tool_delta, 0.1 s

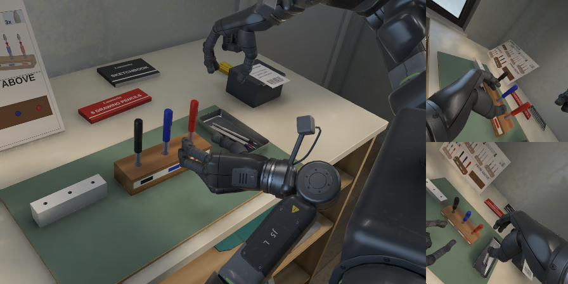R 69 349 695, -1 100 0, -85 -1 53, 45, tips 15 17 124, 24 77 126, 6 77 125, -10 41 64, -22 40 58. L 33 446 589, -48 21 86, 87 1 49, 45, tips 15 -17 125, 24 -77 126, 6 -77 126, -10 -40 66, -21 -39 60. Base. Camera 1376, 7 60 80, 99 -12 0

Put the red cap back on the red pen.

R489483485501500500499t500500500i500500500m500500500r500500502l501500502 L500500500500500500501t500500500i500500500m500500500r500500500l500500500 B500500500
